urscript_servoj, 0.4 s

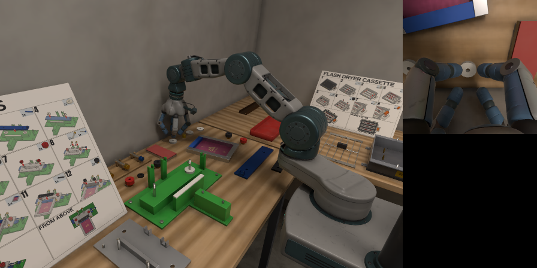R joints 23 -21 50 61 -1 63 -47, 743 -87 58, 10 0 -99, 70 71 7, 40, tips 0 -30 157, 30 0 158, 0 30 157, -30 0 158. Torso joints 586. Base. Camera 78 683 551, 50 -75 -44, -82 -57 5
servoj([0.4049, -0.3586, 0.8787, 1.0579, -0.0176, 1.1049, -0.8140])
rq_move(191)
set_thumb([0.000, -0.030, 0.157])
set_index([0.030, 0.000, 0.158])
set_middle([0.000, 0.030, 0.157])
set_ring([-0.030, 0.000, 0.158])
set_torso([0.586])
set_base([0.000, 0.000, 0.0000])

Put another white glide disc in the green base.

servoj([0.4049, -0.3533, 0.8884, 1.0486, -0.0153, 1.1006, -0.8242])
set_base([0.000, 0.000, -0.0001])
